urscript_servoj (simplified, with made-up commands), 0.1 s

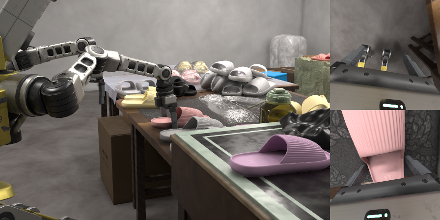R joints 108 -19 124 65 61 66 8, 585 -311 715, 11 -10 -99, -69 -72 -1, 110. L joints 101 4 -81 85 100 -101 82, 400 -51 823, 0 0 -100, 0 -100 0, 110. Torso joints 159. Camera -808 -991 1153, 87 44 -24, 45 -89 -1
right: servoj([1.8879, -0.3355, 2.1605, 1.1257, 1.0607, 1.1449, 0.1387])
right: rq_move(0)
left: servoj([1.7643, 0.0763, -1.4077, 1.4766, 1.7499, -1.7636, 1.4336])
left: rq_move(0)
set_torso([0.159])

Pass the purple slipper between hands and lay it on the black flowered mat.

right: servoj([1.9031, -0.3408, 2.1557, 1.1323, 1.0571, 1.1590, 0.1377])
left: servoj([1.7642, 0.0769, -1.4076, 1.4779, 1.7498, -1.7633, 1.4343])
